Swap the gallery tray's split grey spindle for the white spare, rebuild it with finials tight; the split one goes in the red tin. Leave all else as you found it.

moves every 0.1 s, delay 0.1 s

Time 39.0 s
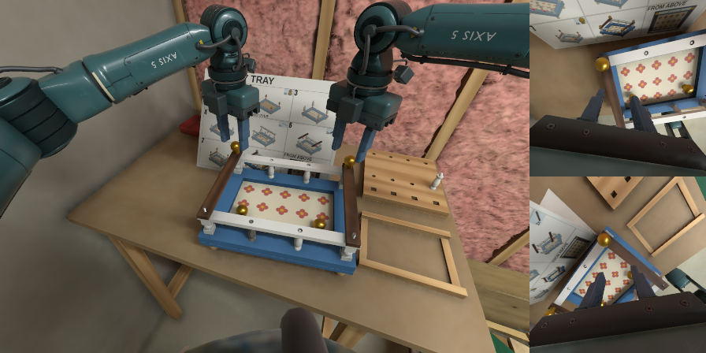C541 R542568347501600499549499413045e590509290 L484568360501600501568500427045e425532316 E507541

R506497509500550500500e495494500 L498496512500544500500
R505498508500550500500e494495501 L498497511500544500500
R506499509501551499500e494495500 L498497511500544500500
R505499509501551499500e494495500 L498497510500544501500
R505500508500551500500e494495500 L499497509500544501500
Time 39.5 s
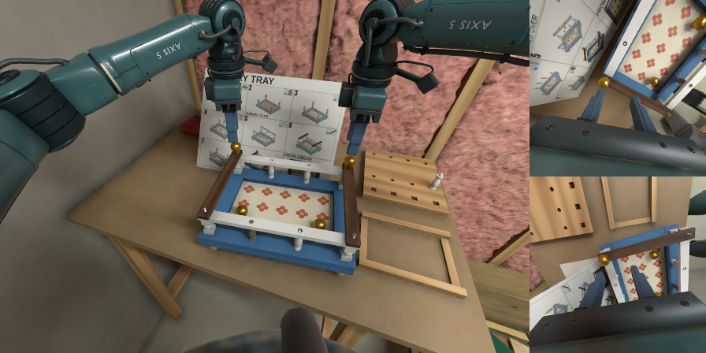C541 R545567352501600499456500410045e587506290 L483566366501600501491501400045e429530316 E507541

R505501507500551500500 L499498509500545500500
R504501506501550500500 L499500508500544500500
R503501506501550500500 L498501508500544500500
R503501506500551500500 L499501507500544500500
R504503505500551499500 L500502506500544500500
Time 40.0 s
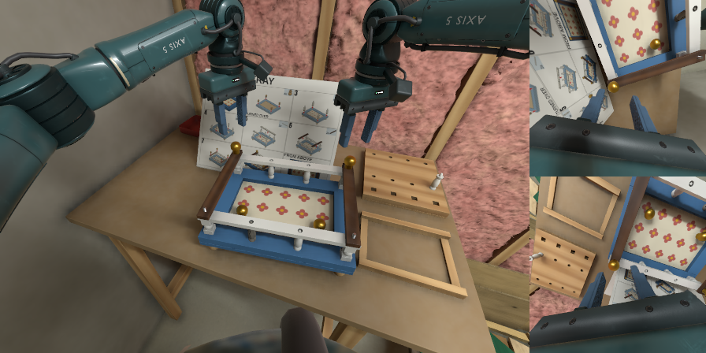C541 R547568356501600499401501486045e583504291 L482566371501600501419501441045e432529317 E507541

R503504504500550499500 L499503505500544500500
R502504502500550500500 L499504503500544500500
R501505502501548500500e501503501 L500506502500542500500
R501511501501533500500e506510503 L500511501500527501500
R501516500500517500500 L500515501500510501500
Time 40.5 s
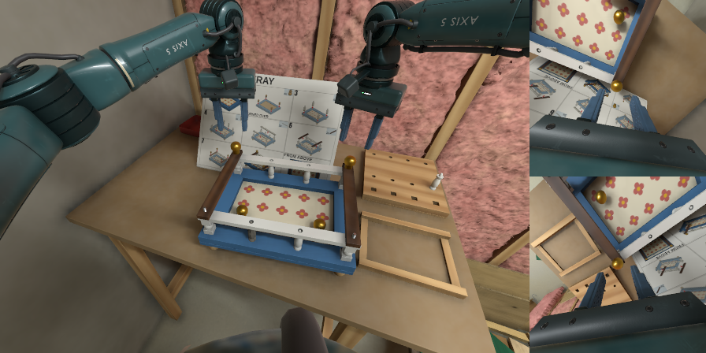C541 R549570357501600500428501570045e583506291 L482568373501600501401501517045e433531317 E507541

R500511500500507500500 L500511501500502500500
R500504500 L499504500
R500501500
hold
hold
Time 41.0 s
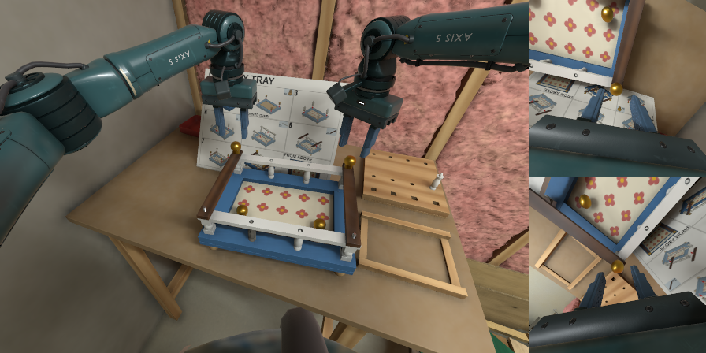C541 R549574357501600500436501577045e583507292 L482572373501600501402500521045e432532317 E507541

hold
R501508500 L501509499
R501517501500500500492 L502518499500500500492
R501523501 L502523500
R500522500 L501521500
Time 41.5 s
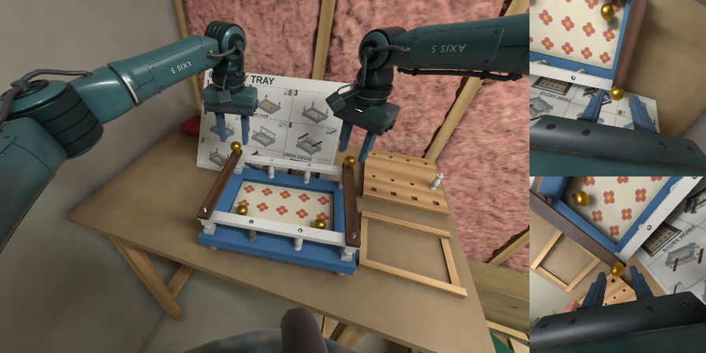C541 R549579358501600500436501577038e584508292 L482577373500600501402500521040e432534317 E507541

R500515500 L500515499
R500507500 L500507500
R500503500 L500503500
hold
hold
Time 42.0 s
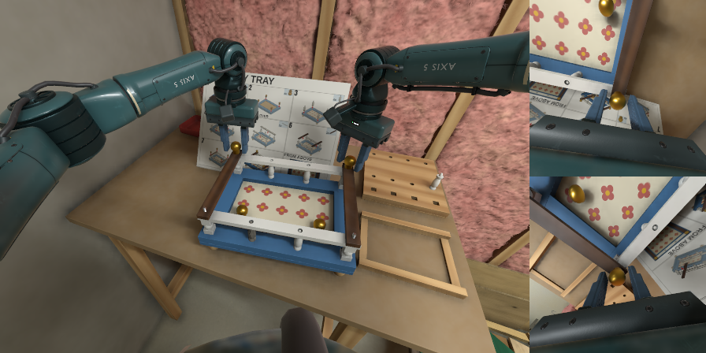C541 R549585358501600500436501577037e584512294 L482583373501600501402500521037e431537317 E507541

R500499500500500500479 L500500500500500500479
hold
hold
hold
hold
hold
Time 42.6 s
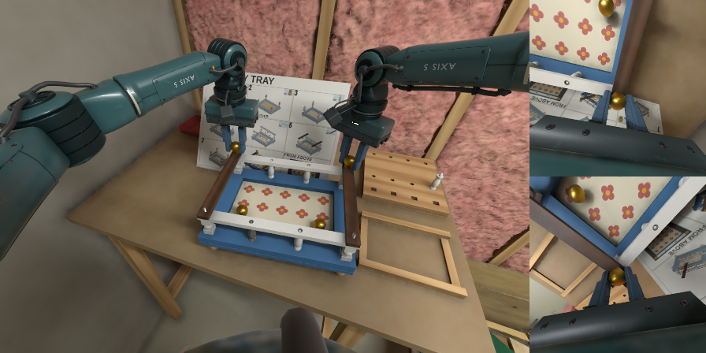C541 R549585358501600500436501576025e584512293 L482583373501600501402500521025e431537317 E507541

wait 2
R500500500500476501500 L500500500500477500500
R500500500500453501500 L500500500500453500500
R500500500500445500500 L501500500500445500500
R500500500500444500500 L500500500500444500500
R500500500500444500500 L500500500500444500500
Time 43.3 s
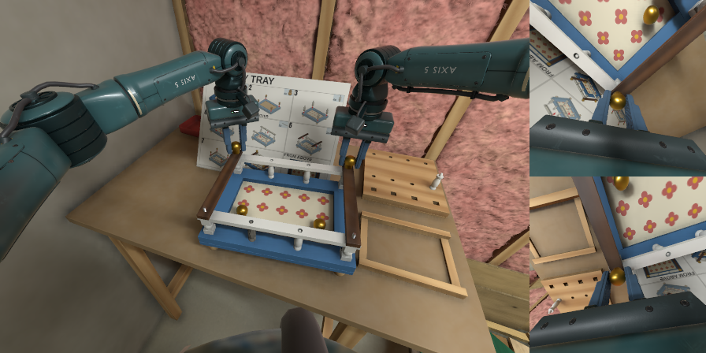C541 R549585358501600499402501520025e586514294 L482583373500600501410501456025e431538317 E507541

R501500500500445500500e503504500 L500500500501444500500
R501500500500444500500 L500500500501444500500
R501500500500444500500 L500500500500444500500
R501500500500444500500 L500500500500444500500
R501500500500444500500 L500500500500444500500
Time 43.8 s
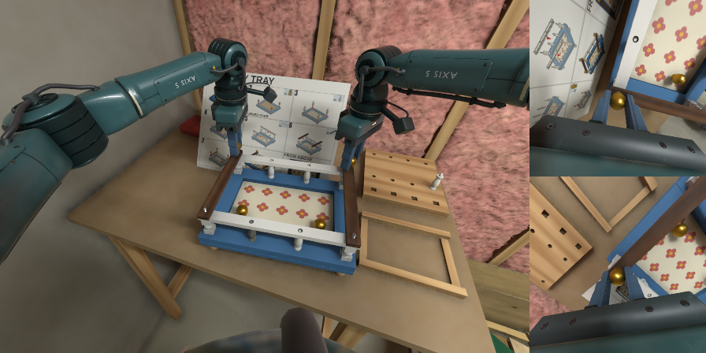C541 R549585357500600499444500417025e588519294 L483583373501600501506501400025e431538317 E507541

R500500500500444500500 L500500500501444500500
R500500500500445500500e500503501 L500500500500444500500
R501500500500444500500 L500500500500444500500
R501500500500444500500 L500500500500444500500
R501500500500445500500 L500500500500445501500
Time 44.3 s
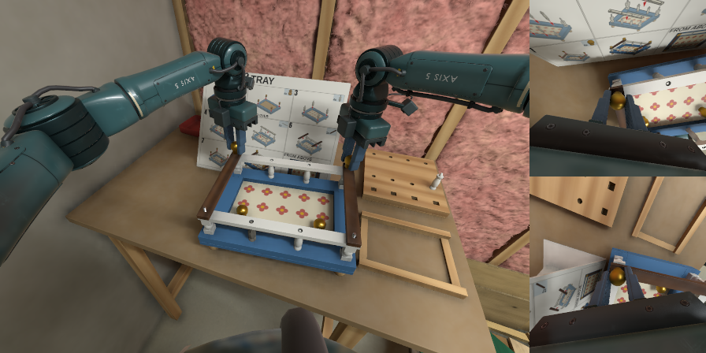C541 R549585357500600499546499411025e589521294 L483583373501600501591499458025e431539317 E507541

R500500500500445500500 L500500500500445501500
R500500500500444500500 L500500500500444500500
R500500500500444499500e499501501 L500500499500444500500
R501500500500444499500 L500500499500444500500
R501500500500453500510 L500500500500452500510
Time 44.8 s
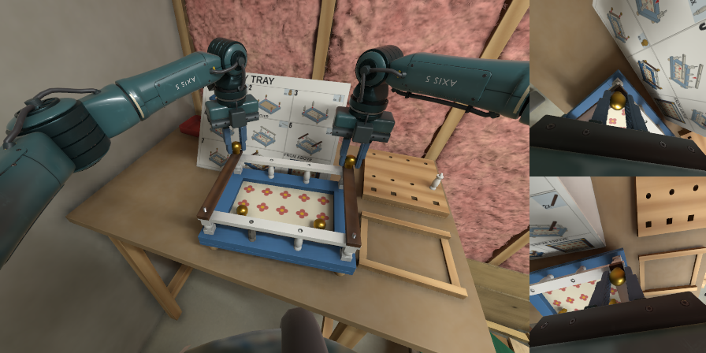C541 R549585358500600500600500496025e590524294 L483583373501600501581499558025e432540317 E507541

R501500500500493500507 L500500500500486501507
R500500500500536499500 L500500500500524501500
R499499500500555499500 L499499500500542500500
R499499500500559500500e497493500 L499499500499545500500
R499500500500559500500 L500500500499545500500
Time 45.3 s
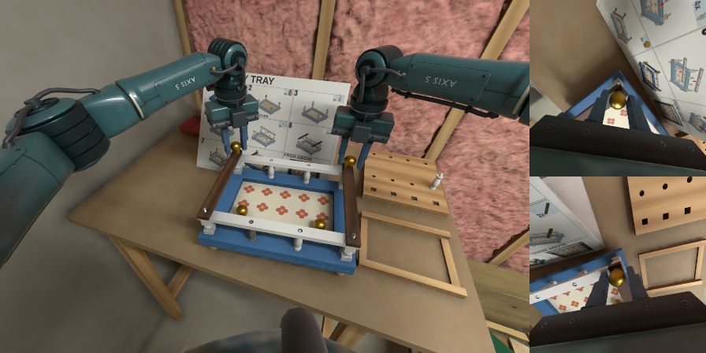C541 R549585358501600499584499446032e590523294 L482582373500600501596500529032e432539317 E507541

R500500500500558500500 L501500500500544500500
R500500500500558500500 L500500500500544500500
R500500500500559500500 L500500500500544500500
R500500500500559500500e497491499 L500500500500544500500
R500500500500559500500 L500500500500544500500
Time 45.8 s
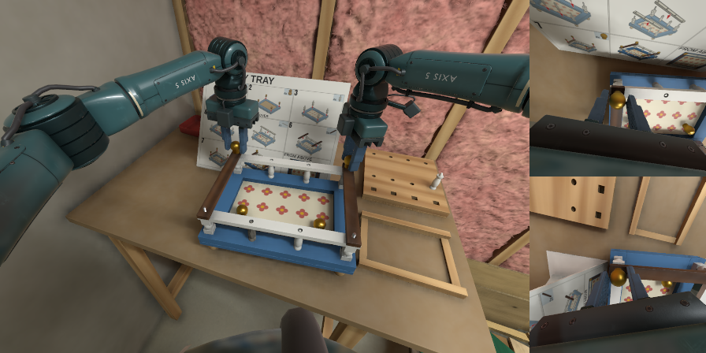C541 R549585358501600499488499401032e588520294 L482582373500600501585500447032e431539317 E507541

R500500500500559500500 L500500500499545500500
R500500500500558500500 L500500500499545500500
R500500500500559499500 L500500500500544500500
R499500500500559499500 L500500500500544500500
R499500500500559500500e496491499 L500500500500544500500
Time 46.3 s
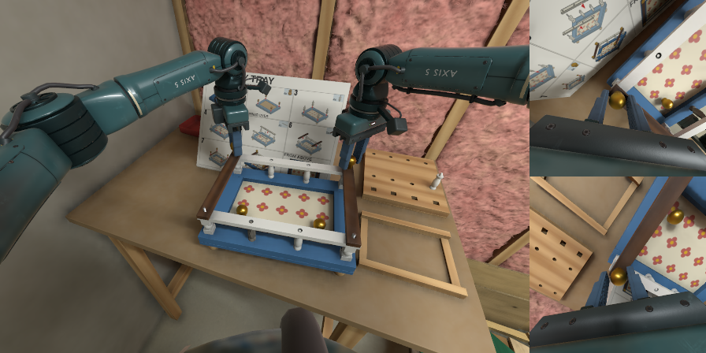C541 R549585358501600499405500468032e587517294 L482583373500600501516501401032e431538317 E507541

R500500500500558500500 L500500500499544500500
R500500500500559500500 L500500500499545500500
R500500500500558500500 L500500500500544500500
R500500499500558499500 L500500500500544500500
R500500500500551499488 L500500500500537500488
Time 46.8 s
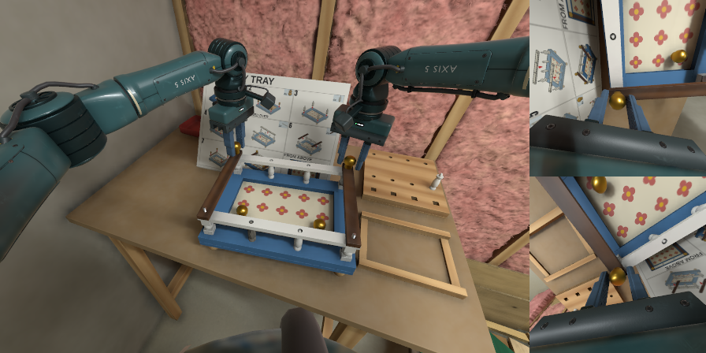C541 R549585358500600499422501563032e585514294 L482583373500600501444501417032e431538317 E507541

R500500500500509500500 L500500500500501500500
R501500500500465500500 L500500500500463500500
R500500500500446500500 L500500500500445500500
R500500500500443500500 L500500500500442500500
R500500500500443500494 L500500500500442500493
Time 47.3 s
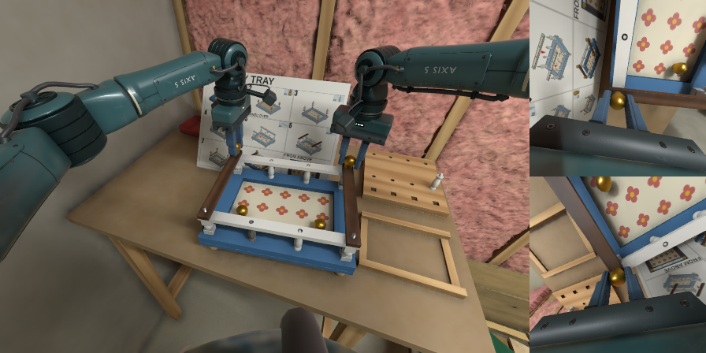C541 R549585358501600499404501529026e586515294 L482583373500600501489501401025e431538317 E507541

R501500500500442500500 L500500500501442500504
R501500500500442500500 L500500500501443500500
R501500500500442500500 L500500500500442500500
R501500500500442500500e501504501 L500500500500442500500
R501500500500443500500 L500500500500443500500
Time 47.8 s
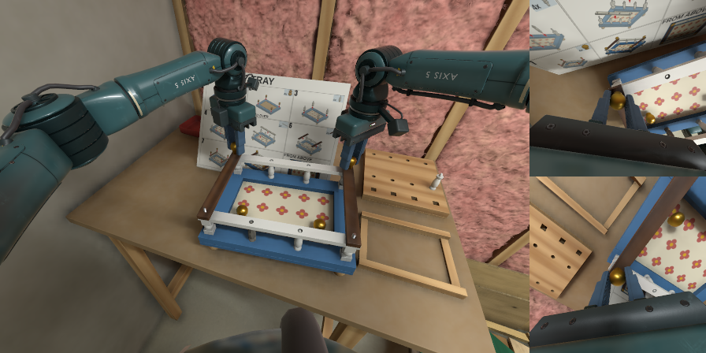C541 R549585357500600499431500427025e588519294 L482583373501600501584500446025e431538317 E507541

R500499500500443500500 L500500500500442500500
R500500500500442500500 L500500500500442501500
R500500500500442500500 L500500500500442501500
R500500500500443500500 L500500500501443500500
R500500500500442500500e500502501 L500500500501442500500
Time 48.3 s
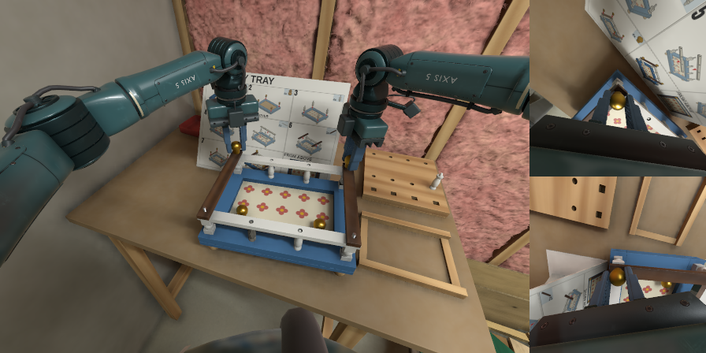C541 R549585357500600500533499406025e590522294 L482582373501600501587499550025e431539317 E507541

R500500500500442500500 L500500500500442500500
R500500500500442500500 L500500500500442500500
R501500500499442500500 L500500500500443500500
R501499500499442500500 L500500500500442500500
R501499500500447499500 L500500500500446500500
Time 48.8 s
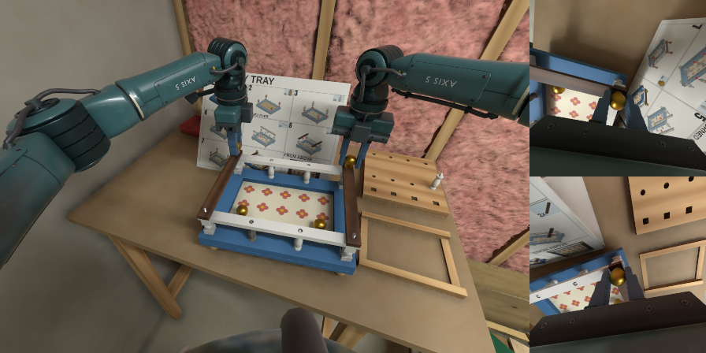C541 R549585358500600499597500477025e590524295 L482583373501600501505499600025e432540317 E507541

R501500500500467499500 L500500499500467500500
R500500500500489500500 L500500499500489500500
L500500500
hold
R500500500500504500510 L500500500499504500510
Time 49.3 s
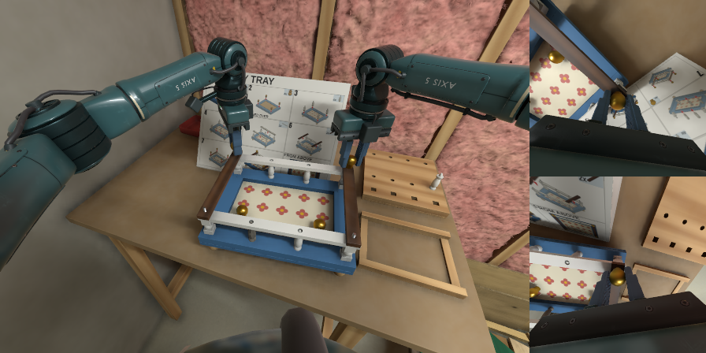C541 R549585358500600499599500517025e590526295 L482583373500600501465499594025e432540317 E507541

R500500500500524499507e499496499 L500500500499525500507
R500500500500546499500 L500500500500546500500
R499500500500555500500 L500500500500555500500
R500500500501556500500e499494500 L500500500500558500500
R500500500500556500500 L500500500500558500500
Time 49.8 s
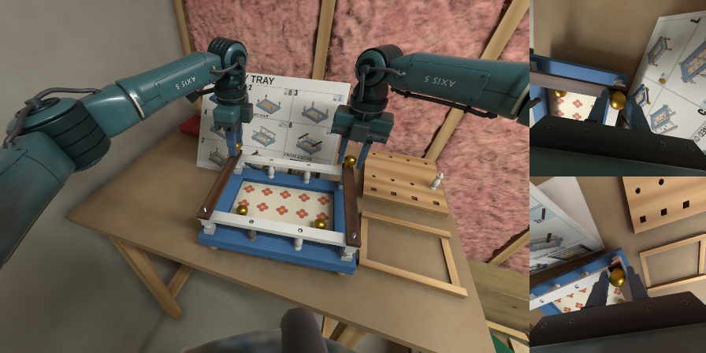C541 R549585358501600499587499451032e590524295 L482583373500600501533499594032e432540317 E507541

R500499500500557500500 L500499500500558500500
R500500500500557500500 L500500500499557500500
R500500500500557500500 L500500500499558500500
R500500500500557500500e497491499 L500500500500558500500
R500500500500557500500 L500500500500558500500
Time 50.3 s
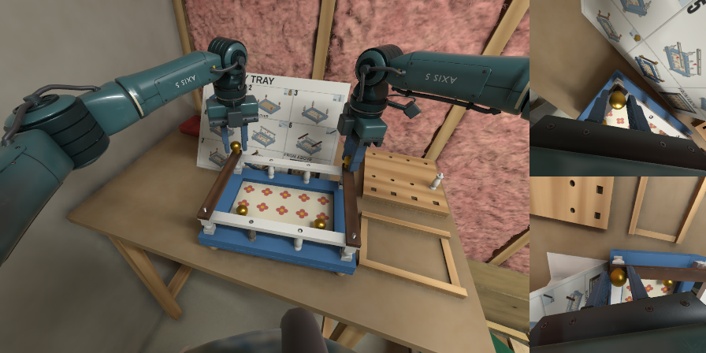C541 R549585358500600499487499401032e589520294 L482582373500600501600500502032e431538317 E507541

R500500500500557499500 L500500500500558500500
R500500500500557499500 L500500500500557500500
R499500500500557500500 L500500500500557500500
R499500500500556500500 L500500500499557500500
R500500500500556500500 L500500500499558500500
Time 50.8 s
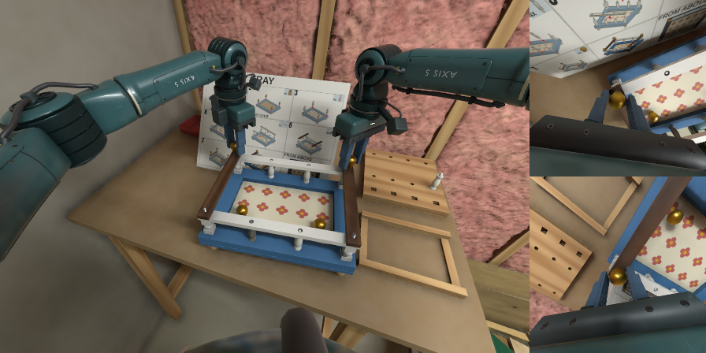C541 R549584358501600499406500466032e587518294 L482582373500600501547501412032e431538317 E507541

R500500500500557500500e497492499 L500500500500558500500
R500500500500557499500 L500500500500558500500
R500500500500557499500 L500500500499557500500
R500500500500557500500 L500500500499557500500
R500500499500548500488 L500500500500550500488
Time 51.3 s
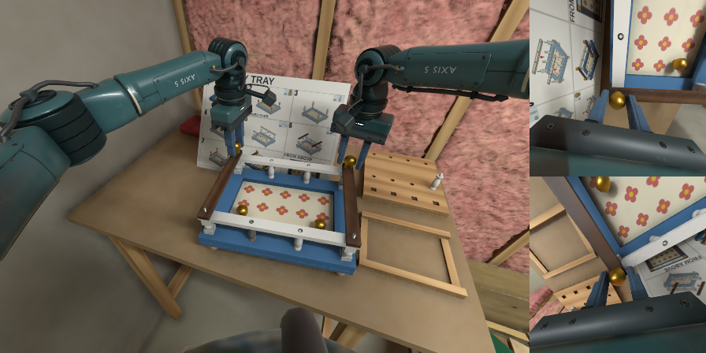C541 R549585358500600499419501559032e586515294 L482583373500600501452501412032e431537317 E507541

R500500499500508500500 L500500500500509500500
R500499500500465500500e501502500 L500500500500465500500
R500500501500446500500 L500500500500446500500
R500500501500443500500 L500500500500443500500
R500500500500442500493 L500500500501442500493
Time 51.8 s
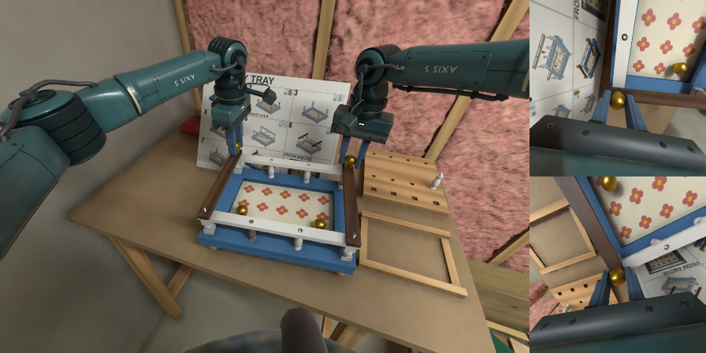C541 R549584358501600499403501522026e586515294 L482582373500600501490501401025e431537317 E507541

R501500500500442501504 L500500500501442500504
R501500500500442501500 L500500500500442500500
R500500500500443500500e502503500 L500500500500443500500
R500500500500442500500 L500500500501442500500
R500500500500442500500 L500500500501442500500e499504500
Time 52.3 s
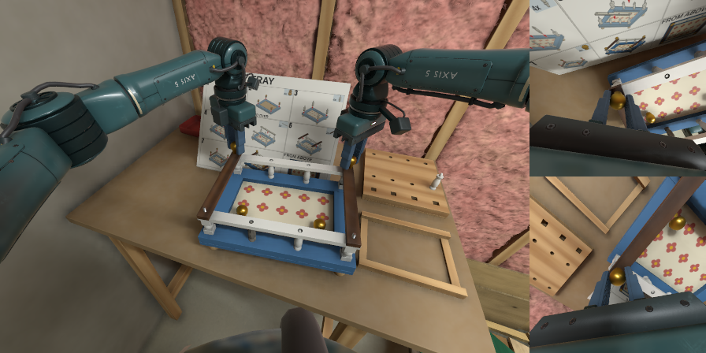C541 R549585358501600499428500431026e588519294 L482583373501600501577500437025e431538317 E507541

R501500500500442500500 L500500500500442500500
R501500500500443500500 L500500500500442500500
R501500500500443500500e502502500 L500500500500443500500
R500500500500443500500 L500500500500443500500
R500500500500443500500 L500500500500442501500
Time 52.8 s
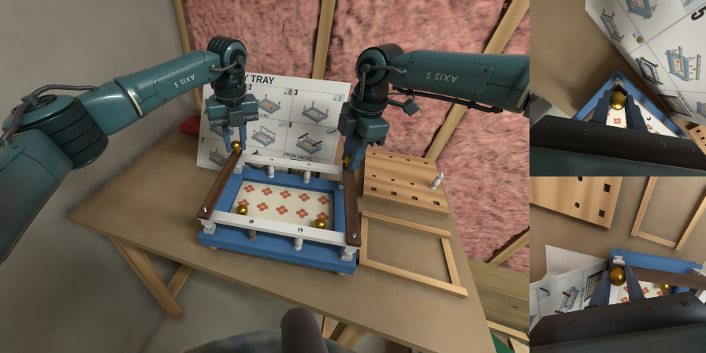C541 R549584358501600500539499408026e589522294 L482582373501600501587499550025e431539317 E507541

R500500500499442500500 L500500500500442501500
R500500500499442500500 L500500500500442500500
R500500500500442500500 L500500500500442500500
R501500499500442500500 L500500500500443500500
R501500500500450499510e500501500 L500500499500451500510
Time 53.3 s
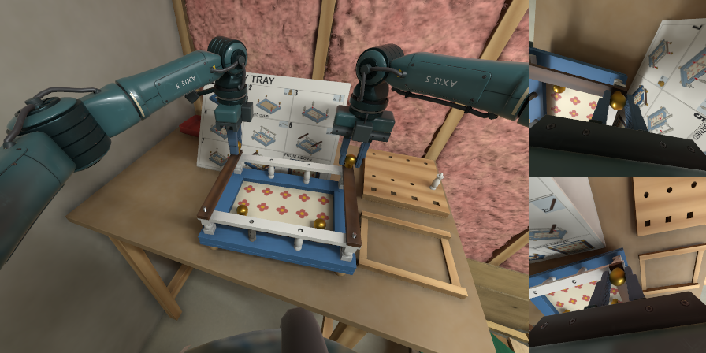C541 R549584358500600500600500495026e590525295 L482582373501600501494499600025e432540317 E507541

R501500500500492499507 L500500499500491500507
R500500500500535500500 L500500500500535500500
R500500500500554500500 L500500501500554500500
R500500500499557500500e497493500 L500500500500557500500
R499499500500557500500 L500500500499557500500
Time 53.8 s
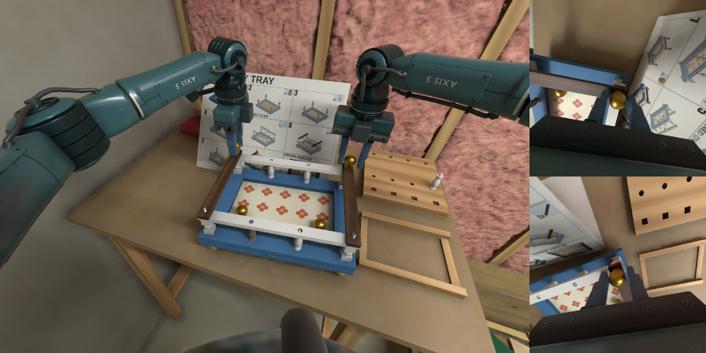C541 R549585358500600499584499446033e590523295 L482582373501600501543499590032e431539317 E507541

R499499500500558499500 L500500500499558500500
R500501500500558500500 L500500500500558500500
R500500500500558500500 L500500500500558500500
R500499500500557500500 L500500500500557500500
R500500500500558500500e498493499 L500500500500558500500
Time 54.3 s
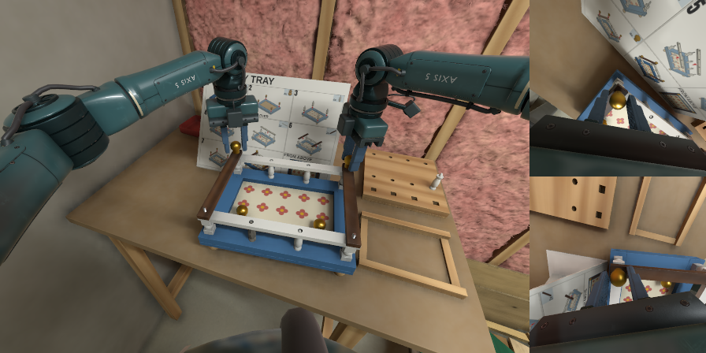C541 R549584358501600499501499400033e589522294 L482583373500600501599500513032e432539317 E507541

R500501500500558500500 L500500500500557500500
R500500500500557499500 L500499500500557500500
R500499500500557499500 L500499500500558500500
R500500500500557500500 L500500500499558500500
R499500500501558500500e497491499 L500500500499558500500
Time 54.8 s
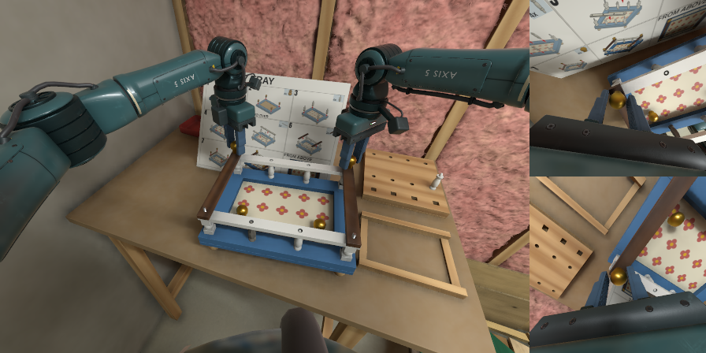C541 R549584358500600499407500464033e588518294 L482582373500600501547501412032e431537317 E507541

R500500500500558500500 L500500500500557500500
R499500500500557500500 L500500500500557500500
R500500500500557499500 L500500500500558500500
R500500500500558499500 L500500500499558500500
R500500499500554500500e495491499 L499500500499553500500
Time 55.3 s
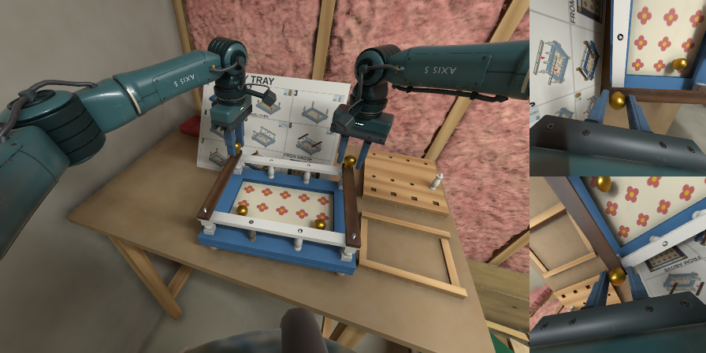C541 R549585358501600499426501567033e586514294 L482582373500600501442501418032e431537317 E507541

R500500500500533500500 L500500500500533500500
R500499500500511500500
R500500500 L500500500500502500500
hold
hold
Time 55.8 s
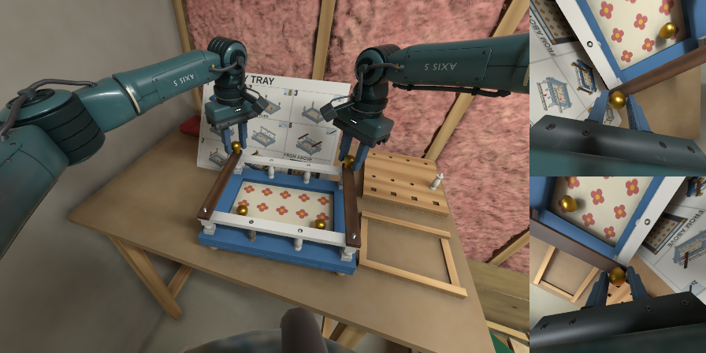C541 R549584358501600499449501586033e585512294 L482582373501600501421501439032e431537317 E507541

R500500500500475500488 L500501500500475500488
R500500500500451500500 L501500500500450500500
R501501500500443500500 L501500500500443500500
R501501500500443500500 L500500500500443500500
R500500500500443500500 L500500500501442500500
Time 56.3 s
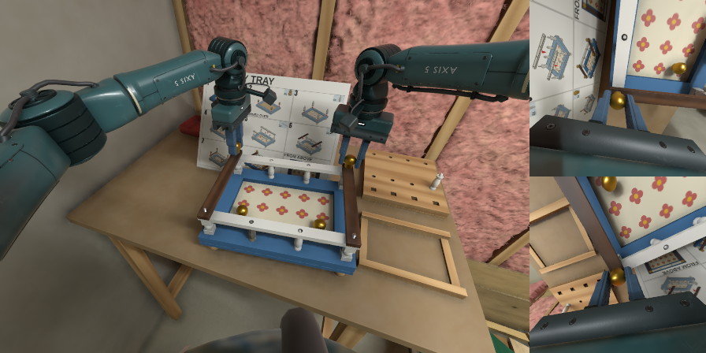C541 R549584358501600499403501522026e587516294 L482582373501600500489501401025e431537317 E507541

R501500500500442500494 L500500500501442500493
R501500500500442500500e502504500 L500500500500443500504
R501500500500442500500 L500500501500442500500
R500500500500443500500 L500500500500442500500
R500500500500443500500 L500500500501443501500
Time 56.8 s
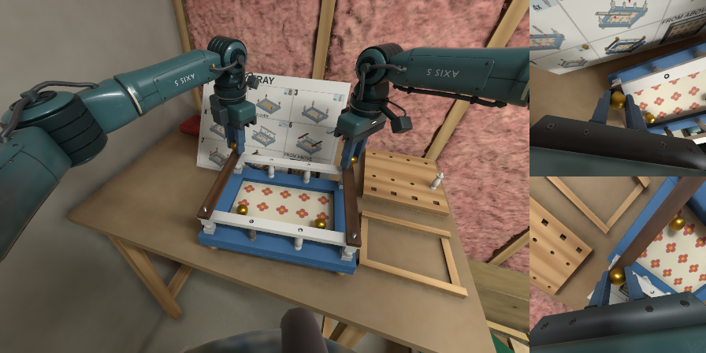C541 R549584357500600499436500423025e588519294 L482582373501600500584499446025e431538317 E507541

R500500500500443500500 L500500500501443501500
R501500500500442500500 L499500500500442500500
R501500500500442500500e501503501 L499500500500442500500
R500500500500443500500 L500500500500442500500e502504500
R500500500500443500500 L500500500500443501500
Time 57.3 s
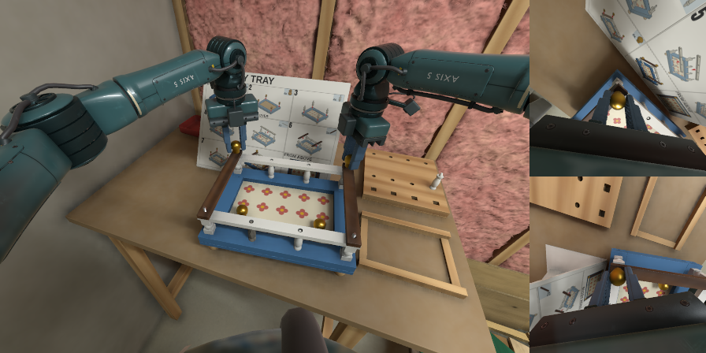C541 R549584357500600500539500408025e590522294 L482582373501600501586498551025e431539317 E507541

R500500500500442500500 L500500500500442501500
R500500500499442500500 L500500500500442500500
R500500500499442499500 L500500499500442500500
R500500500500442499500 L500500499500443500500
R501500500500451500510e500500500 L500500500500451500510
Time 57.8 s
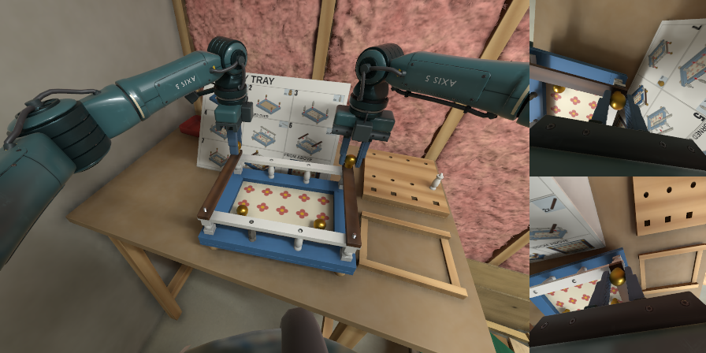C541 R549584358500600499599499483025e590525295 L483582373501600501505498600025e432540317 E507541

R501500500500492500507 L500500500499491500507
R500500500500535499500 L500500500499534500500
R500500500500555499500 L500500500500554500500
R500500500500559500500 L500499500500558500500
R500500500500558500500 L500499500500557500500
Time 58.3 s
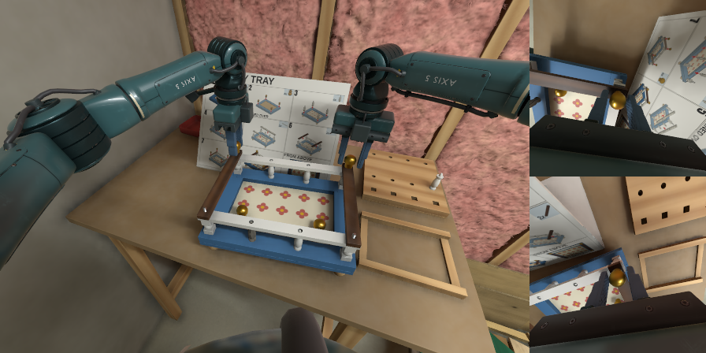C541 R549584358501600499583499445032e590524295 L482582373501600501543499590032e432540317 E507541

R500500500500558500500e498493499 L500500500500557500500
R499500500500559500500 L500501500500558500500
R499500500500559500500 L500500500499558500500
R500500500500558500500 L500500500499557500500
R500500500500558500500 L500500500500557500500
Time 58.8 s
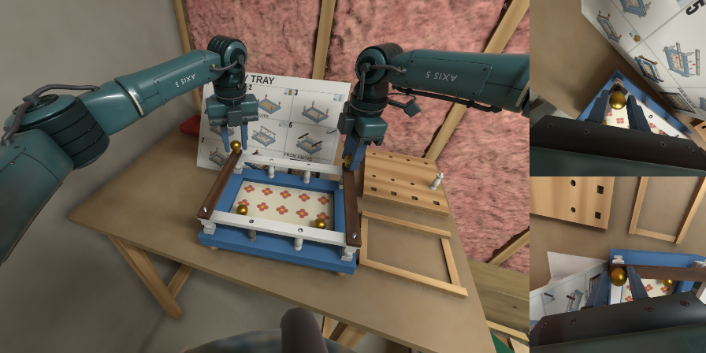C541 R549584358500600499487499401032e589521294 L482582373501600500600499503032e432538317 E507541

R500500500500559499500 L500500500500558500500
R500500500500559499500e497492499 L500500500500558500500
R500500500500559500500 L500500500500557500500
R500500500500559500500 L500500500500557500500
R500500500500558500500 L500500500500557500500
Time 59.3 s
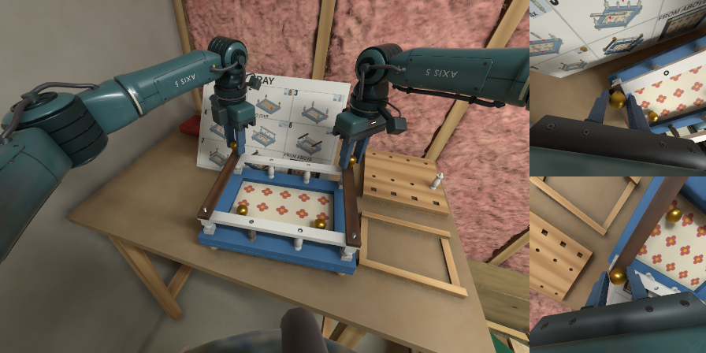C541 R549584358500600499405500469032e588518294 L482582373500600501548501412032e431538317 E507541

R500500500500558499500e495490499 L500500500500558500500
R499500499500559499500 L500500500499558500500
R499499500500559500500 L500500500499558500500
R500500500500558500500 L500500500500558500500
R501500500500550499487 L500500500500549500487
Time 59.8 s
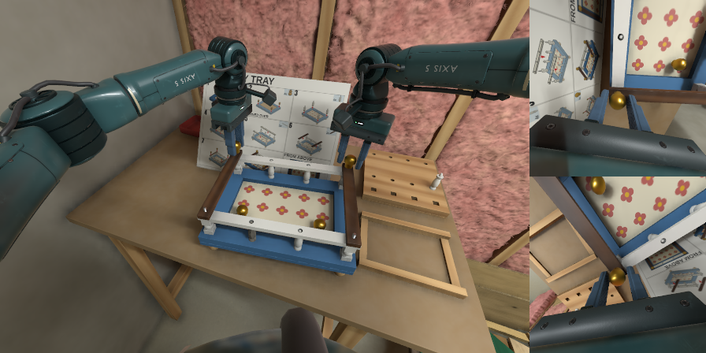C541 R549584358500600499431501572032e585514294 L482582373500600501443501418032e431537317 E507541

R500500500500509500500 L500500500500508500500
R500500500500466500500 L500500500500465500500
R500501500500446500500 L500500500500446500500
R500501500500442500500 L500500500500442500500
R501500500500443500492e503505500 L500500500500443500492
